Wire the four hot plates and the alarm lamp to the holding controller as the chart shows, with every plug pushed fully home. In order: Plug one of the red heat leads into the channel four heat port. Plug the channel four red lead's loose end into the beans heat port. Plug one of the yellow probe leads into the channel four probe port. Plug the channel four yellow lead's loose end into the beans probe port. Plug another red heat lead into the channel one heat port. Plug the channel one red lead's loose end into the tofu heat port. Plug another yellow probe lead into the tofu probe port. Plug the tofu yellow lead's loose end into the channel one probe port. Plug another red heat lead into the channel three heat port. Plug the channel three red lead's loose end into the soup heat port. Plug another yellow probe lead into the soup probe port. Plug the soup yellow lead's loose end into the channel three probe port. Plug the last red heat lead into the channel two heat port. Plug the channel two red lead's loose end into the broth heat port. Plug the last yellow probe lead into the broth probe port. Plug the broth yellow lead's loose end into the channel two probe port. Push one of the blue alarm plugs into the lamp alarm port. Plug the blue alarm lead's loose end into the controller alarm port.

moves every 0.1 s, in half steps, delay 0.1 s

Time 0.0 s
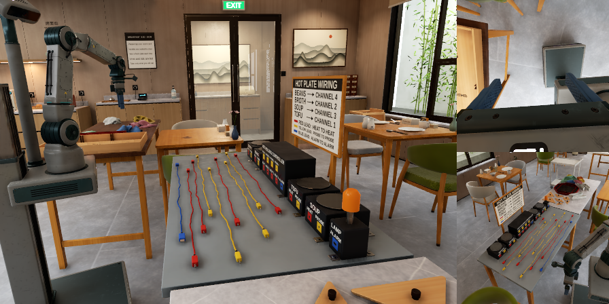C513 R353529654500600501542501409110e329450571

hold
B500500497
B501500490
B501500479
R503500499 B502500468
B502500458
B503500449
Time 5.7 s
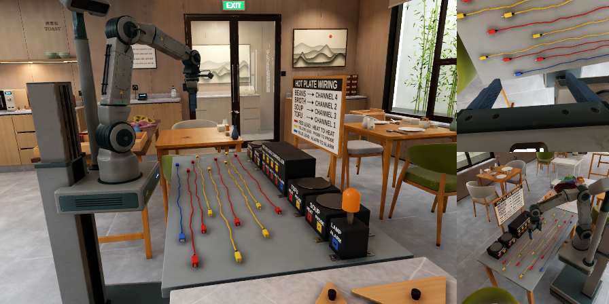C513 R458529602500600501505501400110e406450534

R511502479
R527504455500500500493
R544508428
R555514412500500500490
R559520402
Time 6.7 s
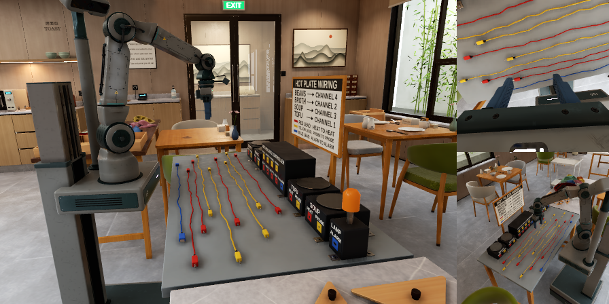C513 R481538567505600501493501400066e406449525

R563538403495536485500
R562540404495536485488
R560542403495536485500
R560542403493536486491
R560544403493536486500
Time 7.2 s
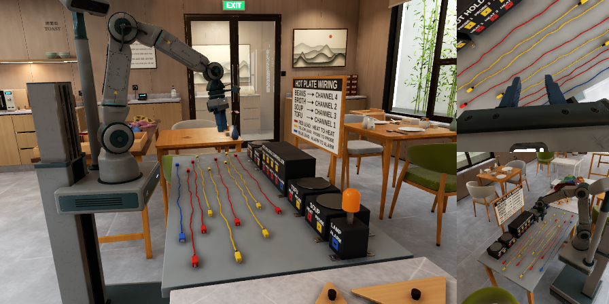C513 R497548541517598494462501408031e412450526

R560546403493536486497
R557546404492538487500
R559546405489538488500
R559548405489536488500
R559550405489536488500
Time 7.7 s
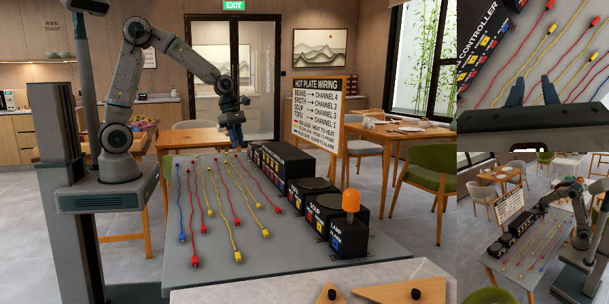C513 R512560517523595480434500425028e427455530

R557550404489536488500e580542531
R556552405488536490500e586550532
R554554409487536491500e590558527
R554556409487536491500
R551558414485534493500
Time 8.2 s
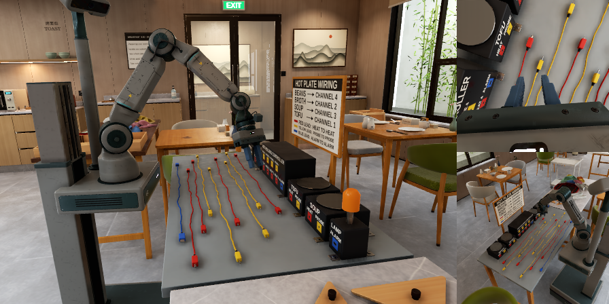C513 R526573492521591464414500449028e449468536

R547556421487532494500
R535548442491522496500
R523538465495512497500
R511520486
hold
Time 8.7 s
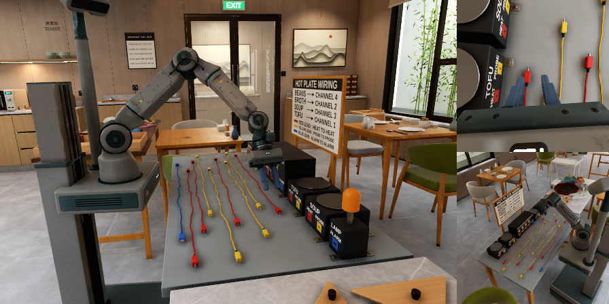C513 R535586477516587453405500468028e464482537

R500500500
R499500502
hold
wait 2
R502500501
hold
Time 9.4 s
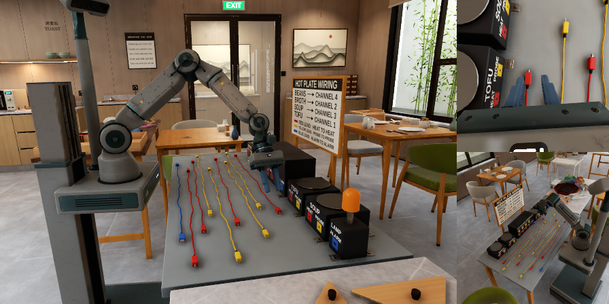C513 R535586477516587453405500467028e464482537

hold
hold
R513522494
R524546489500498500500
R524568489
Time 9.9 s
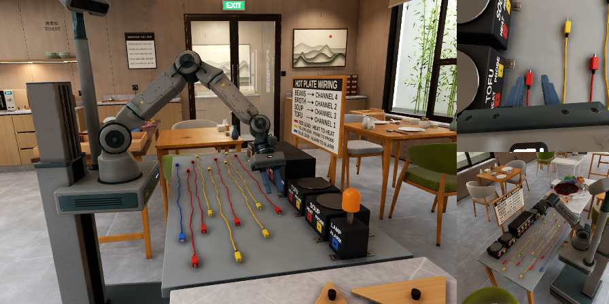C513 R538590476516587453406500467028e467485536

R513570494500498500500
R504554498
R502534501
R500514500
R500506500
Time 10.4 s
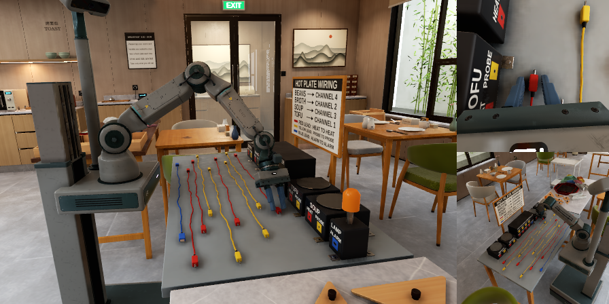C513 R540602475517587453406500466028e472493536

hold
R500500500500500500471
hold
hold
hold
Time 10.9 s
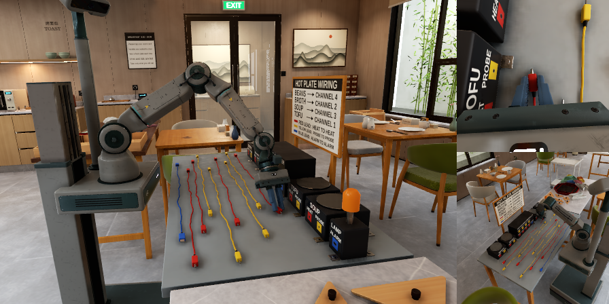C513 R540602475517587453406500466014e473493536

hold
hold
R499486502500496500500
R500470504500488500500
R498452511500476500500
R498444518500466500500
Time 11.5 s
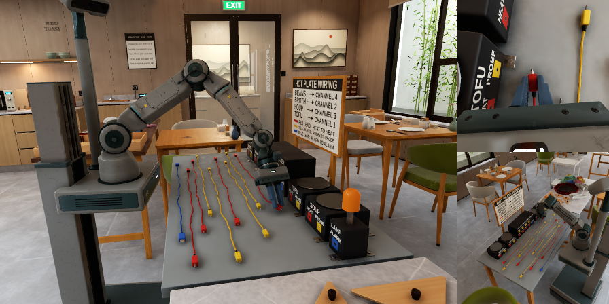C513 R540597476521587454409500458014e469488535

R495440530500462500500
R493446541500460500500
R491454551502460501500
R489462557502460501500
R487470561500460500500
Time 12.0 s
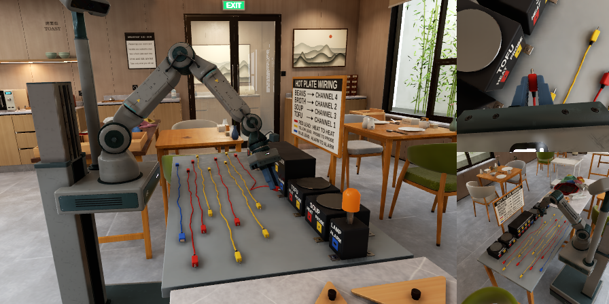C513 R538584487535587464429500430014e457473532

R485478567500458500500
R484488568502458501500
R484494568502460501500
R486500570500460500500
R487506572500460500500
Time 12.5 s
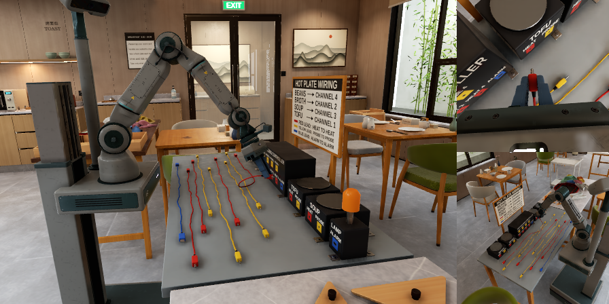C513 R534581504546587479459500409014e448466529

R488514571500460500500
R487520568502460501500
R488528566502458501500
R491534561502458501500
R495544552500460500500
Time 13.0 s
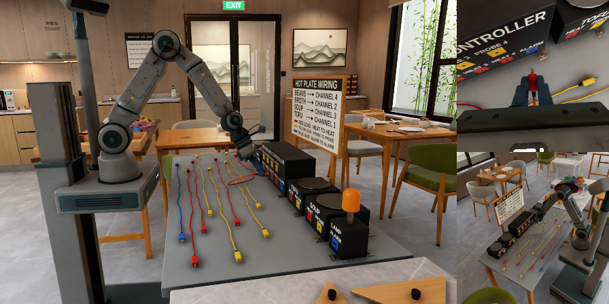C513 R531587522550587497494500400014e448465524

R502548542500464500500
R504544527500474500500
R506536513502484501500
R503520507502492501500
R502508501
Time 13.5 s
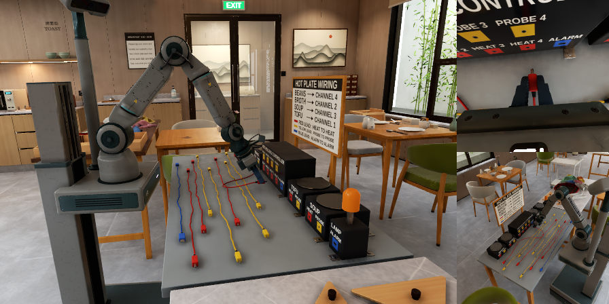C513 R532596528549587507514500401014e455471520

hold
hold
R516500505500498500500
R532498509
R541500510500498500500
